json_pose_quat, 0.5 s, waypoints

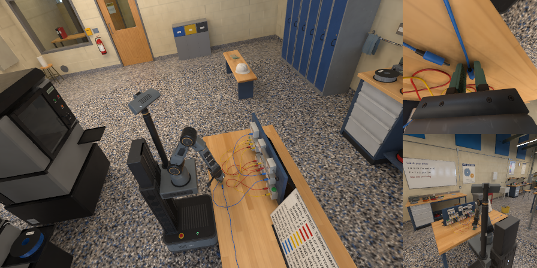R 358 -30 16, 14 17 -98, -77 64 0, 20. Base. Camera 323 -980 1327, -3 76 -65, 98 -9 -15
{"arm": {"position": [0.358, -0.030, 0.016], "rotation": [0.099, -0.423, 0.900, 0.047], "gripper": 0.020}, "base": [0.000, 0.000, 0.000]}

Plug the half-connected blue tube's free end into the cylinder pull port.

{"arm": {"position": [0.358, -0.030, 0.013], "rotation": [0.099, -0.423, 0.899, 0.049], "gripper": 0.000}}
